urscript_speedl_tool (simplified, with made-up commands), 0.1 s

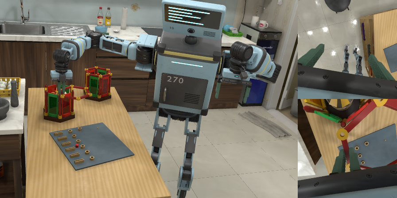R -402 802 1787, 0 100 0, 92 0 38, 11. L 422 565 1380, 0 100 0, -99 0 15, 110. Base. Camera 1025, 5 41 91, 99 -11 0

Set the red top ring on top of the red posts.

right: speedl(in_tool([0.198, -0.095, -0.045, 0.00, 0.01, 0.09]), a=5)
right: rq_move(255)
left: speedl(in_tool([0.000, 0.000, 0.000, 0.00, 0.00, 0.00]), a=5)
left: rq_move(0)
set_base([0.000, 0.000, 0.00])
